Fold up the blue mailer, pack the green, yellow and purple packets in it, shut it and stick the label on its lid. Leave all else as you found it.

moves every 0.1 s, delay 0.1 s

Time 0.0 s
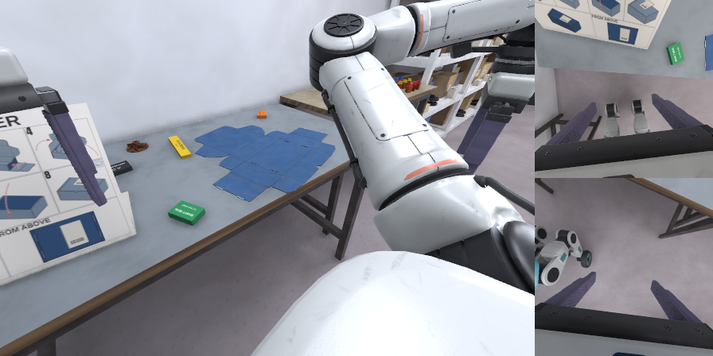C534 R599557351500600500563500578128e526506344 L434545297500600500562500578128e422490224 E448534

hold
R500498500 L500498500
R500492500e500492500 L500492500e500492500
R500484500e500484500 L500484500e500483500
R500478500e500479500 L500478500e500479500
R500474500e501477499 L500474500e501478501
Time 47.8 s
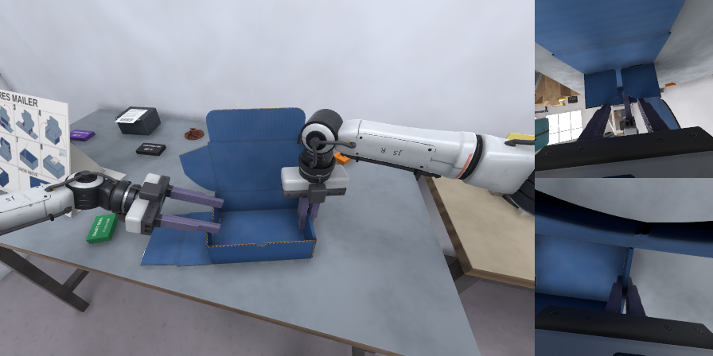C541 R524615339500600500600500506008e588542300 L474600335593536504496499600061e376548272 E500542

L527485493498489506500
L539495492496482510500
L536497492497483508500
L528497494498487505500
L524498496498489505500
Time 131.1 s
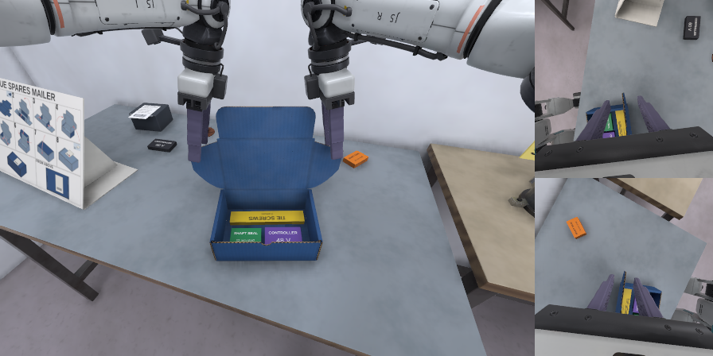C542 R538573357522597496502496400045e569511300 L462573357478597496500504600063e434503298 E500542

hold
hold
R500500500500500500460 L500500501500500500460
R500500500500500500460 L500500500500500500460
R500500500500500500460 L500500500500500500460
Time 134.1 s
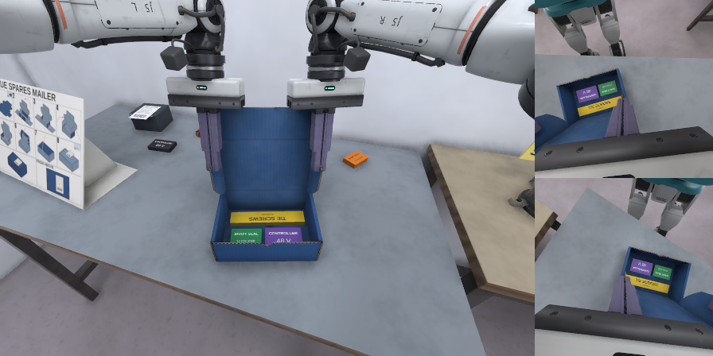C542 R526574344501597476400500496002e570510300 L473574345499597476400500504002e433502298 E500542

R495504492509511501500 L505505492509488500500e474488490
R497506489513507501500 L502507490513493500500e469486486
R498508487516504501500 L501509487517497500500
R499511485519502500500 L500512485519499500500
R500513484520501500500 L499514485521499500500
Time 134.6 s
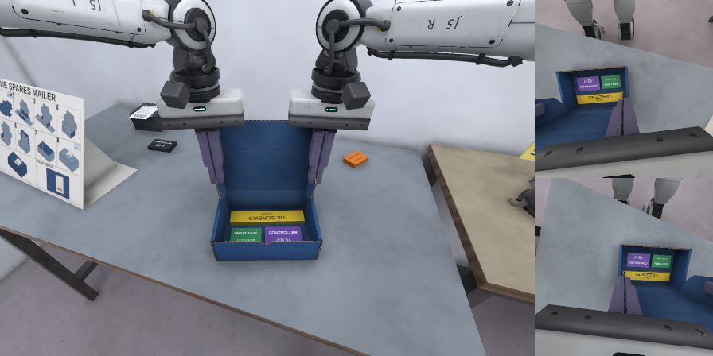C542 R525578338498600504400498509002e587503292 L474578338502600504400502492002e418491288 E500542

R500515484521500500500 L499516485521500501500e481487482
R501516485521500500500 L499518485521500501500e484497490
R500517487519500500500 L499519487519499500500e489502497
R501517488518500500500 L499519489518499500500e494508504
R501516491517500500500 L499518491517499500500e499512509
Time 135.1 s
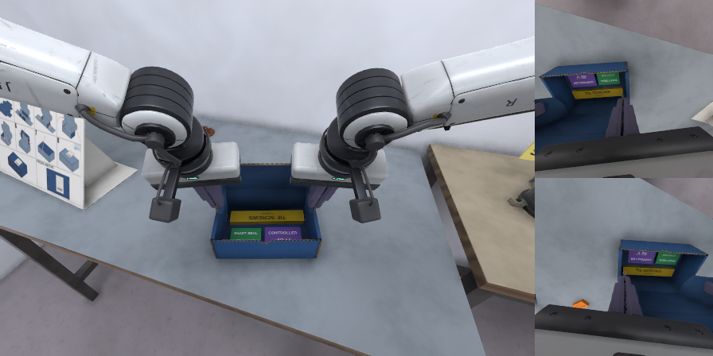C542 R525588331498590544400495507002e593497286 L474587331502590543400505494002e411489283 E500542

R500515493516501500500 L499516493516499500500e506511511
R500513495512501500500 L500514495512499500500
R500510497508500501500 L500511497508500500500
R500505498504500501500 L500507499504500500500
R500502499
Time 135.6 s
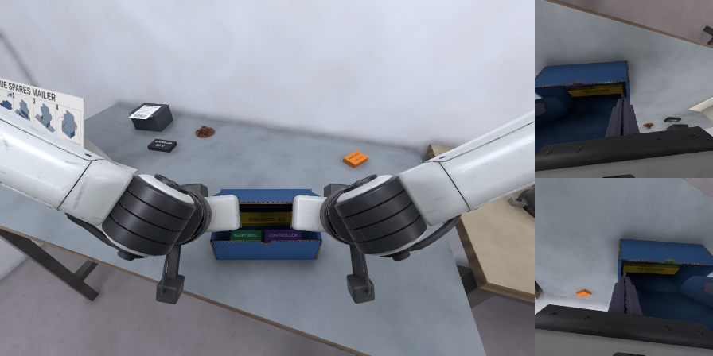C542 R525594328498578562400493506002e589500290 L475593328502578562400507495002e414494288 E500542

hold
hold
L500500500500500500500
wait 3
R499501499499500500520 L500500501500500500520
hold
hold
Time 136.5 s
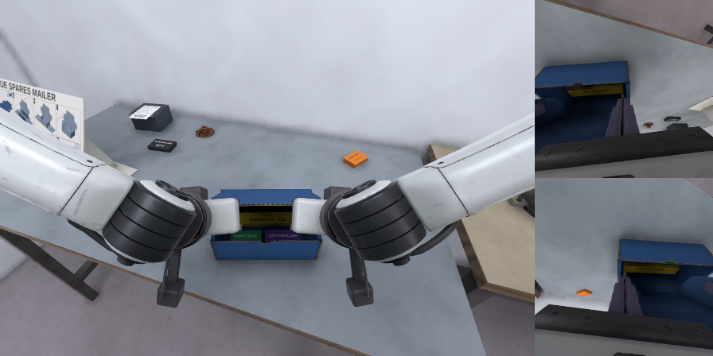C542 R525593328498578562400493506002e589500290 L474593328502578562400507495008e414494288 E500542

hold
R500500500
L500500500
R501500500499500500500 L499500499499500500500
R502501497495498498500 L498502496494501502500
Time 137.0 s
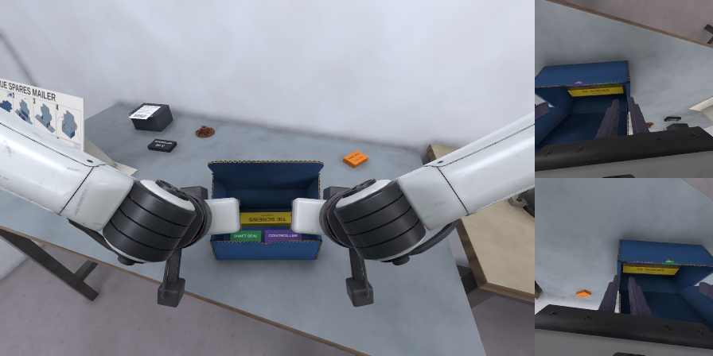C542 R525594328498579561400493506022e589500290 L474593328502579561400507495022e414494288 E500542

R503501493490497497500 L497503493489503504500
R504501491488497496500 L497502491487504504500
R506500491487496495500 L494500491486504504500
R517498492486493492500 L482497492486506508500e482503493
R528497495486490491500 L472494493486511511500e476506491
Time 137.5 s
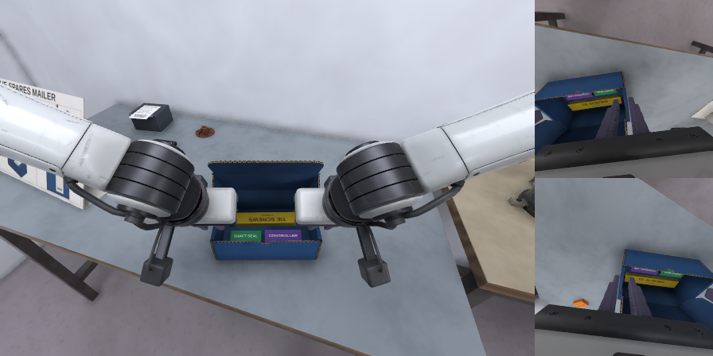C542 R529594323502591542400504497022e593497286 L470593324497591541400496503022e409492285 E500542

R530496504487484495500 L472486495488517511500
R527495514489478500500 L477477499490523509500
R522496522491474504500 L484472502492528507500
R516497527492472507500 L488470504494530506500
R512498529494472510500 L490468505495530505500
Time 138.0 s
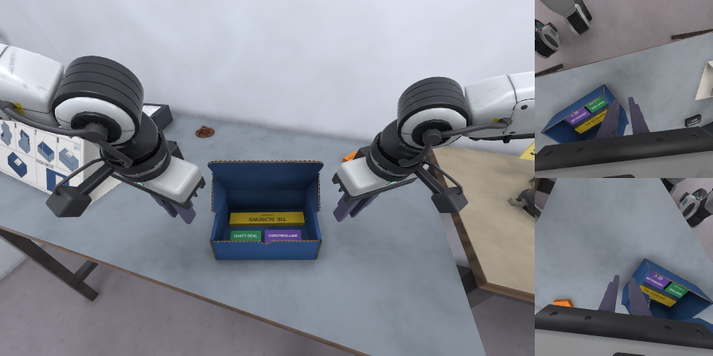C542 R543591332488597521410498457022e611506278 L458581323497596526413484548022e395494276 E500542

R510499530497472511500 L493466504495530505500
R505501531502473512500 L497463503496530506500
R499503532506474514500 L502460502496530506500e504492497
R493505533509475515500 L507457501497530507500e510488499
R490507533511476516500 L514456501498530507500e516487503
